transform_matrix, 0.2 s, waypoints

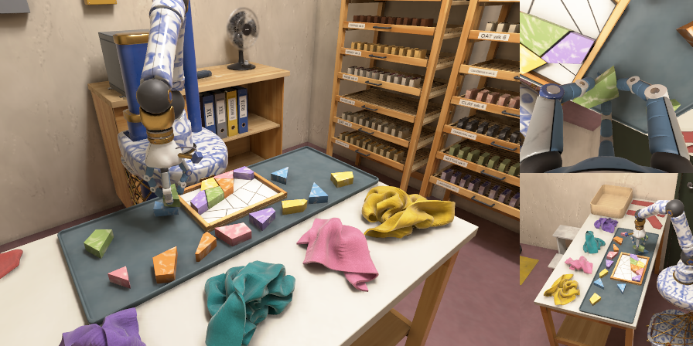R 411 -165 82, 1 0 -100, 9 -100 1, 37, tips 0 -28 146, 22 13 146, -23 13 146. Base. Camera 1124 -415 531, -70 53 -48, 60 80 -1
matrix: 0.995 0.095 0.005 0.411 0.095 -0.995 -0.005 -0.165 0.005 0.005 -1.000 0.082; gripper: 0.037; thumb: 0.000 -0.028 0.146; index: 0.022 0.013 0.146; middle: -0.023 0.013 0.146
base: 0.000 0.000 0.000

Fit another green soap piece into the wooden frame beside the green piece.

matrix: 0.982 0.190 0.003 0.433 0.190 -0.982 0.004 -0.109 0.004 -0.003 -1.000 0.082; gripper: 0.022; thumb: 0.000 -0.022 0.144; index: 0.016 0.008 0.143; middle: -0.016 0.009 0.143
